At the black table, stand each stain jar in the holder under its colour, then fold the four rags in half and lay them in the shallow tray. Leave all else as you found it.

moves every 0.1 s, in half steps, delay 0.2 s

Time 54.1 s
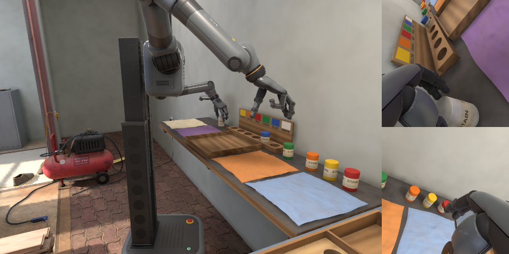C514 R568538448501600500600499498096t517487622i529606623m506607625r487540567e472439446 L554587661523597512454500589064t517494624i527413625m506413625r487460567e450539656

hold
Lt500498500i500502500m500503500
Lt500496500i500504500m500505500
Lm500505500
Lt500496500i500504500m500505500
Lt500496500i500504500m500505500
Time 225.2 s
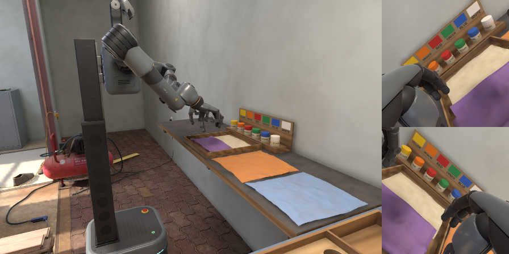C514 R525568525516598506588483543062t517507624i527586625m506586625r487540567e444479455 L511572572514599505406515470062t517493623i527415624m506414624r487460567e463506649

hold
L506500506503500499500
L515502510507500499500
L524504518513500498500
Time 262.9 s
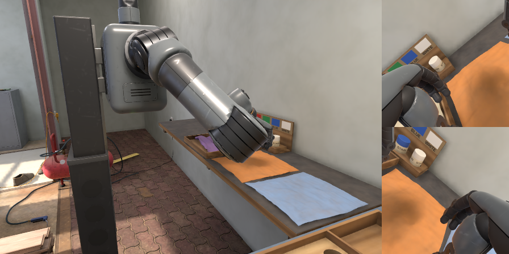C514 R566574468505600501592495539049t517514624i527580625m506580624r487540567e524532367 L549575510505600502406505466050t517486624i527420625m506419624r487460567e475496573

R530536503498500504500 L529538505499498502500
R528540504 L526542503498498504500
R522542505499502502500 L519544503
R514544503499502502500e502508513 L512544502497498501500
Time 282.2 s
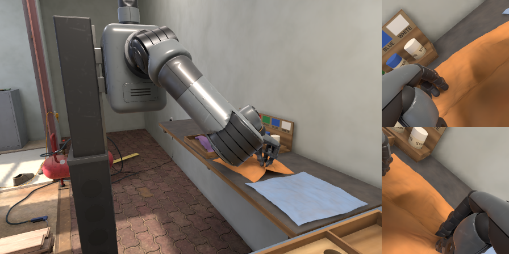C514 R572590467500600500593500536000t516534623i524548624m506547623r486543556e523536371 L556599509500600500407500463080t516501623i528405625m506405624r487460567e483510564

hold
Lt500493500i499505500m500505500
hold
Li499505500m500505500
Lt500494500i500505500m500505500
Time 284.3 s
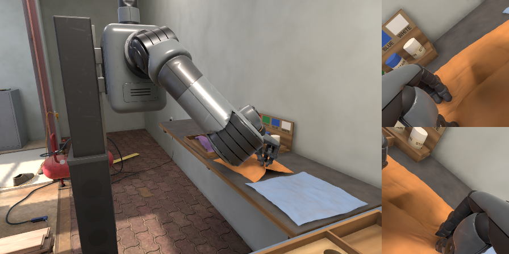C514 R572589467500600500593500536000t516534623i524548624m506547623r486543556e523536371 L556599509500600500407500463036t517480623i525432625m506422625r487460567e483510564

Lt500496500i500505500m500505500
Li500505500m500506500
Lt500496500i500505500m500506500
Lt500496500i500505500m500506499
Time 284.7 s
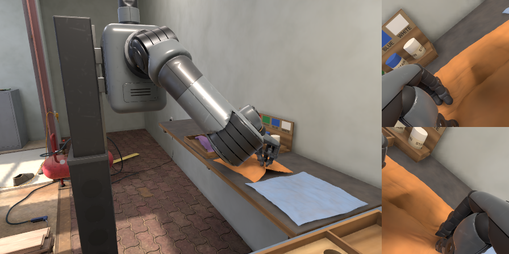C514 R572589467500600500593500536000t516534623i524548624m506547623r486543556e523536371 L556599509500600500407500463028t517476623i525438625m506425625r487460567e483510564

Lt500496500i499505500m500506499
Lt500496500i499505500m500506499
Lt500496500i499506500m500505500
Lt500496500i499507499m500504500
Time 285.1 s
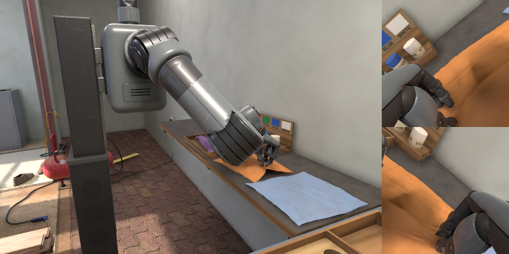C514 R572589467500600500593500536000t516534623i524548624m506547623r486543556e523536371 L556599509500600500407500463019t517473624i524443625m506431624r487460567e483510564

Lt500496500i499508498m500504500
Lt500495500i499507498m500505500
Lt500495500m500505500
Lt500495500m500505500
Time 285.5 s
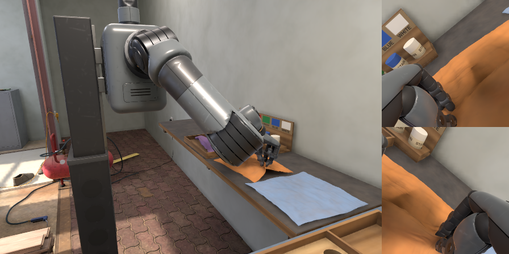C514 R572589467500600500593500536000t516535623i524548624m506546623r486543556e523536371 L556599509500600500407500463009t517469624i524450624m506437624r487460567e483510564

Lt500494500m500505500
Lt500493499m500505500
Lt501497499m500505500
Li500498501m500505500
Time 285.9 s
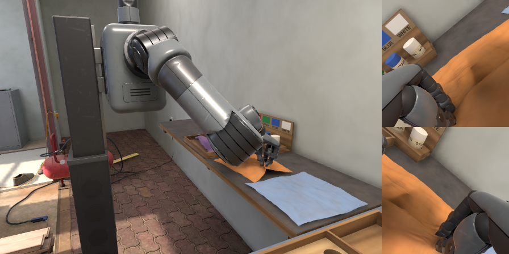C514 R572589467500600500593500536000t516535623i524548624m506546623r486543556e523536371 L556599509499600499407499463003t516467625i524452624m506443625r487460567e483510564

Lm500505500
Lm500505500
Lt500497500i500501500m500501500
Lt502484495i499507497m500505497r500500499
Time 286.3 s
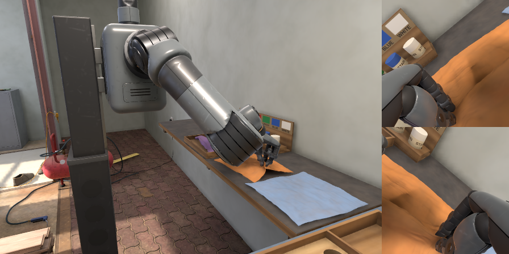C514 R572589467500600500593500536000t516535623i524548624m506546623r486543556e523536371 L556599509499600500407499463000t517466624i524450625m506449625r487460567e483510564

Lt503472489i499514494m500510493r500500497
Lt505464482i499517491m500515490
Lt505468484i499517492m500512493r500500497
Lr500500497
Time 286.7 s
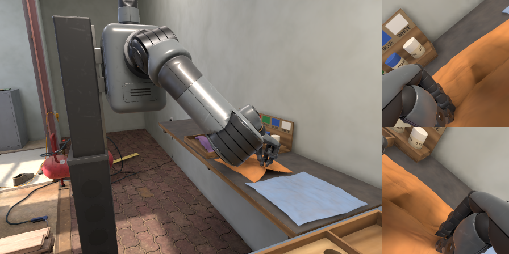C514 R572589467500600500593500536000t516535623i524548624m506546623r486543556e523536371 L556599509499600500407499463000t516460623i524452624m506453622r487460565e483510564

Lr500500497
Li498518491m500512493r500500497
Lt506470484r500500497
hold
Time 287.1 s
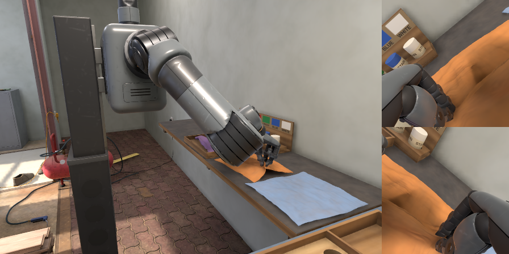C514 R572589467500600500593500536000t516535623i524548624m506546623r486543556e523536371 L556599509500600500407500463000t516459622i524452624m506454622r487460561e483510564

Lt506469484r500499497
hold
hold
Lr500499499
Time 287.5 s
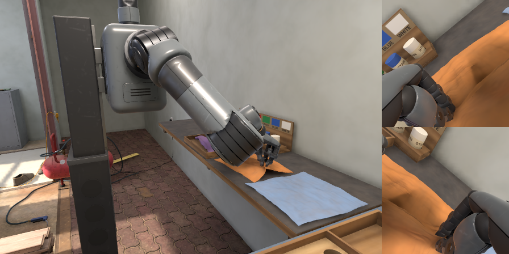C514 R572589467500600500593500536000t516535623i524548624m506546623r486543556e523536371 L556599509500600500407500463000t516459622i524452624m506455622r487459558e483510564

hold
Lr500498499
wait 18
R500494500 L500494500t505474487i499515493m500508494r500501501
R500486500500498500500 L498488499t502492496i500500499m500494499r500502504
R500478500 L498480499t501513501i501484502m500482502r500503509
R498472499 L498474499502502501500t501521501i502477500m500479502r500501507
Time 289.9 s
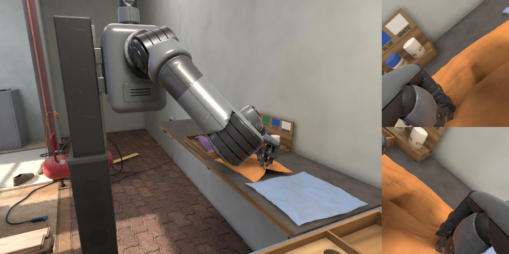C514 R572589467500600500593500536000t516535623i524548624m506546623r486543556e523536371 L556599509500600500407500463000t516458622i524452624m506454622r486457556e483510564

R498470499500498500500 L497472496r500500506
R500470500500496500500 L497472496500504500500t500513501i501487499m500487501r500500503
R500470500500494500500e511482492 L496472495501506498500e500478509
R500470500500492500500 L497474494501508498500
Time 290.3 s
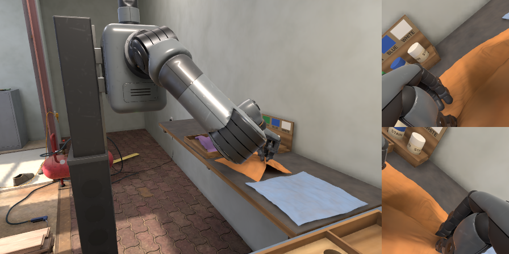C514 R572583467500600500593500538000t516535623i524548624m506546623r486543556e524534370 L556594509499600500407500463025t517474623i525432625m506434624r487459564e482507565

R500470500500492500500 L495474493500508500500
R500470500500494500500 L495474493500508500500
R501478498500494500500 L495480493500506500500
R500486500 L496488495
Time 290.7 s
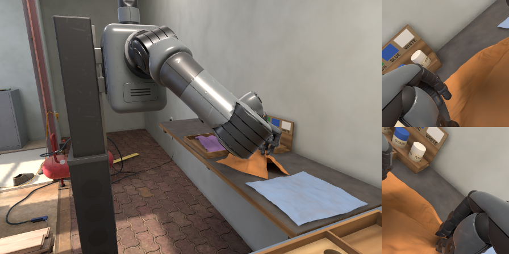C514 R572577467500600500590500543000t516535623i524548624m506546623r486543556e526530368 L555588508500600501405500468036t517479624i526427625m506427625r487460566e482503567

L499494497499502502500
R500498500
L502500501500500500500
hold
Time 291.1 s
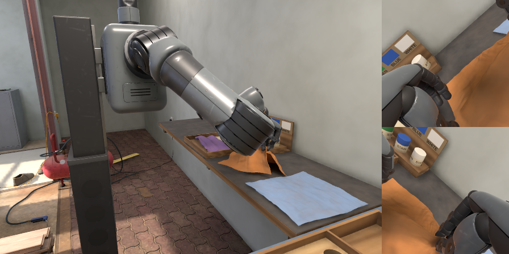C514 R572573467500600500589500545000t516535623i524548624m506546623r486543556e527529367 L554585507500600500404500471036t517480624i526427625m506427625r487460566e481501568

L498500499
R496496498
R494492499500498500500 L497496496500502500500
R489488499500496500500 L497492494
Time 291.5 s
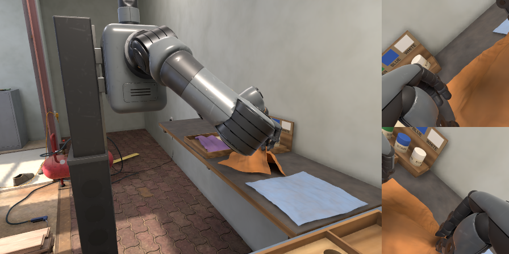C514 R572573467500600500589500545000t516535623i524548624m506546623r486543556e527529367 L554585507500600500404500472036t517480624i526427625m506427625r487460566e481501568

R486484497 L498490492500504500500
R484482496500498500500 L496490491
R486482497500496500500 L495490493500504500500
R486482497 L497492494
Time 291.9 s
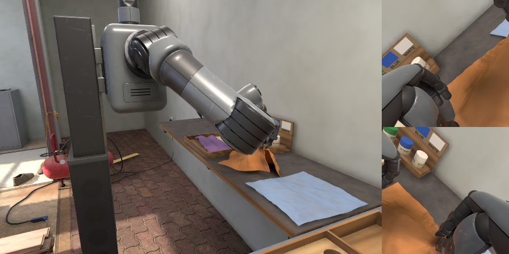C514 R570570466500600500588500547000t516535623i524548624m506546623r486543556e527528366 L554583505500600500404500474036t517480624i526427625m506427625r487460566e481500568

R486482497499496502500 L498492492498502499500
R489486499 L497494494498502499500
R494490499 L497496496500502500500
hold
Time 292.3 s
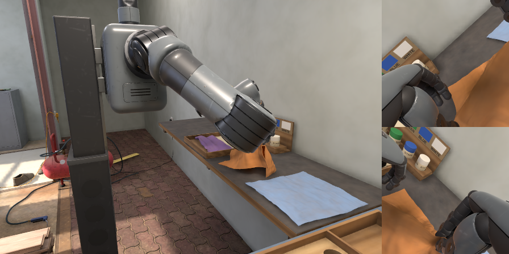C514 R567567466500600500587500549000t516535623i524548624m506546623r486543556e527526364 L553582504500600500403500475036t517480624i526427625m506427625r487460566e481500568

R498500499
hold
hold
hold
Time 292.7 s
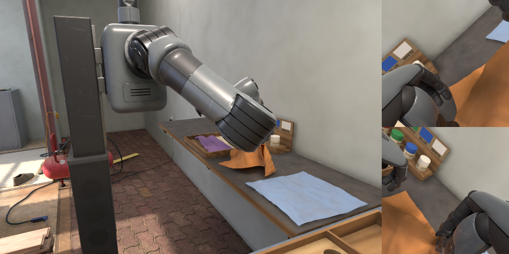C514 R566566465500600500587500550000t516535623i524548624m506546623r486543556e527526364 L553581503500600500403500476036t517480624i526427625m506427625r487460566e481500568

L499500502495500502500t500504500i500496500m500496500
L501498503486498504500
L500500504478496506500e484490512
L500502504473496508500
L500504504470494509500
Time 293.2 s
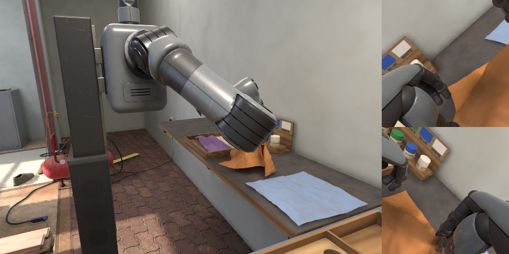C514 R566566465500600500587500550000t516535623i524548624m506546623r486543556e527526364 L553581503498600495403497476041t517482624i526424625m506424625r487460566e480499569

L498506504470494509500
L495508504472496510500
L496510503473496508500
L497514501479496505500
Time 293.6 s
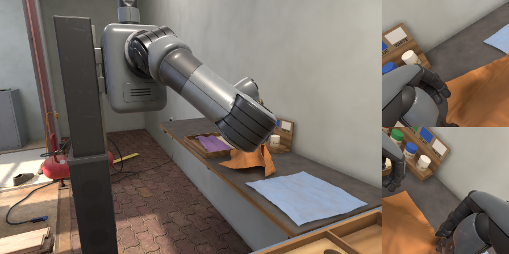C514 R566566465500600500587500550000t516535623i524548624m506546623r486543556e527526364 L552582503493596474405485473044t517483624i526423625m506423625r487460566e475498572

L496516495486498504500
L496520491
L497520489
L498516492500498500500
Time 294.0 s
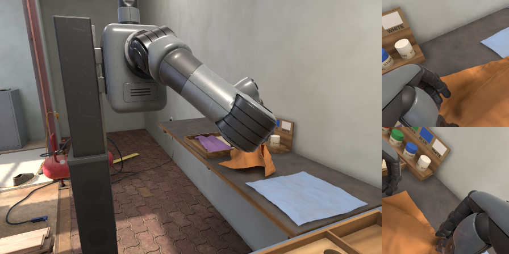C514 R566566466500600500587500550000t516535623i524548624m506546623r486543556e527526364 L551585503489590459406476474044t517483624i526423625m506423625r487460566e472500573

L500510496
hold
hold
L498500499
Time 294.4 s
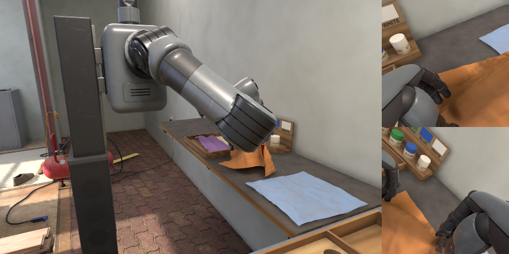C514 R566566465500600500587500550000t516535623i524548624m506546623r486543556e527526364 L551589501489590458407476474044t517483624i526423625m506423625r487460566e473503572

hold
Lt500496500i500503500m500503500
Lt500493500i500505500m500505500
Lm500505500
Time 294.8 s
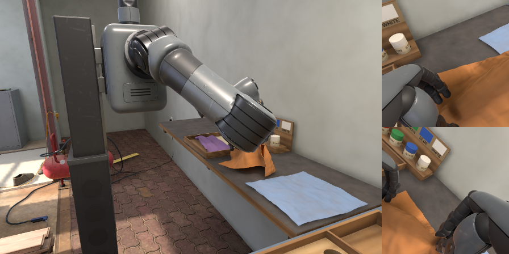C514 R566566465500600500587500550000t516535623i524548624m506546623r486543556e527526364 L551589501489590458407476473044t517483624i526423625m506423625r487460566e473503572

Lt500495500i500505500m500505500
Lt500496500i500505500m500505500
Lt500496500i500505500m500505500
Lt500496500i500505500m500505500
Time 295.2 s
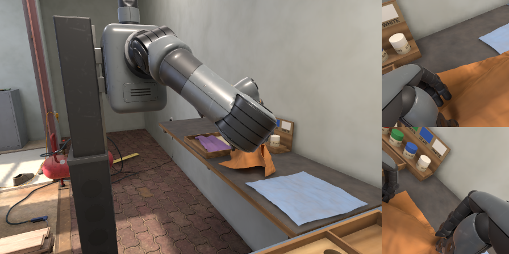C514 R566566465500600500587500550000t516535623i524548624m506546623r486543556e527526364 L551589501489590458407476473031t517476624i526429625m506429625r487460566e473503572

Lt500496500i500505500m500505500
Lt500496500i500505500m500505500
Lt500495500i500505500m500505500
Lt500495500i500505500m500505500
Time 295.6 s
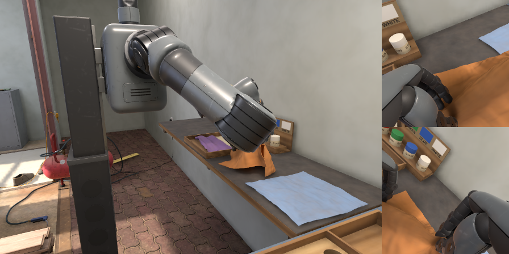C514 R566566465500600500587500550000t516535623i524548624m506546623r486543556e527526364 L551589501489590458407476473020t517472624i525435625m506435625r487460566e473503572

Lt500495500i500505500m500505500
Lt500495500i500505500m500505500
Lt500495500i500505500m500505500
Lt500495500i500505500m500505500
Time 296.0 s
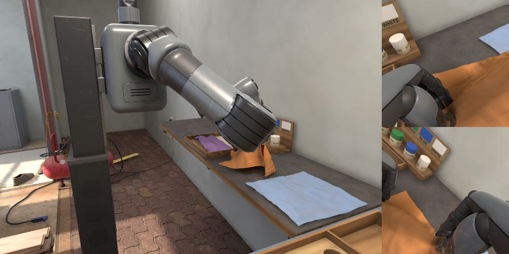C514 R566566465500600500587500550000t516535623i524548624m506546623r486543556e527526364 L551589501489590458407476473009t517466624i525441625m506441625r487460566e473503572

Lt500495500i499506500m500505500
Lt500495500i499506500m500506500
Lt500494499i499506499m500506499
Lt500492499i499506498
